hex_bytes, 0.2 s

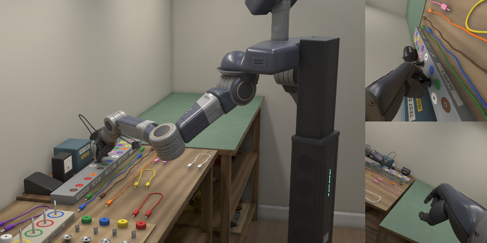R 265 439 2399, -39 91 -17, -91 -35 24, 14, tips 15 26 125, 15 67 125, 6 44 74, -10 40 66, -21 39 60. L -320 633 1993, -58 81 9, -16 0 -99, 0, tips 13 -52 118, 14 -70 127, 7 -45 62, -10 -43 56, -22 -41 51. Base. Camera 681, 0 24 97, 100 0 0

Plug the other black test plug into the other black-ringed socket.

804802801800800800D9B8008008008008008008008008008008008008008008007DF78E7CF8247DF7EFFF57CC9B78E879A6509137F380F84A80881D84380381B833801800802
